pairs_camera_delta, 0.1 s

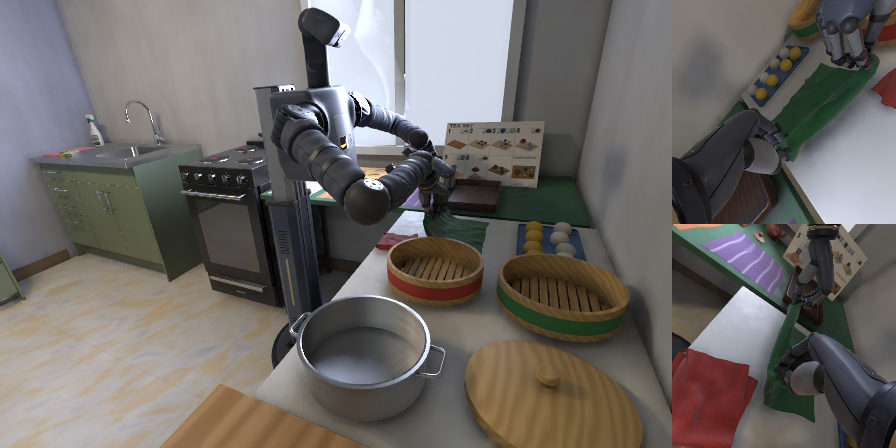R 295 -25 1089, 9 92 39, 57 -37 73, 0, tips 15 54 119, 24 53 125, 4 52 123, -12 50 122, -28 52 109. L 381 -105 1248, 8 92 39, -70 -22 67, 0, tips 16 -45 122, 22 -55 125, 4 -55 124, -13 -51 122, -28 -52 109. Base. Camera 521, -8 -92 -39

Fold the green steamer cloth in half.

R: position x=+1 y=+0 z=-1 thumb thumb_x=+4 thumb_y=+13 thumb_z=-8 index index_x=-4 index_y=-14 index_z=-6 middle middle_x=+0 middle_y=-4 middle_z=-2 ring ring_x=+0 ring_y=+0 ring_z=+0 little little_x=+0 little_y=+0 little_z=+0 | L: position x=+1 y=-1 z=-1 rotation rx=+0.1 ry=-0.1 rz=+0.2 thumb thumb_x=+1 thumb_y=-11 thumb_z=-4 index index_x=-1 index_y=+10 index_z=-4 middle middle_x=+0 middle_y=+3 middle_z=-1 ring ring_x=+0 ring_y=+0 ring_z=+0 little little_x=+0 little_y=+0 little_z=+0
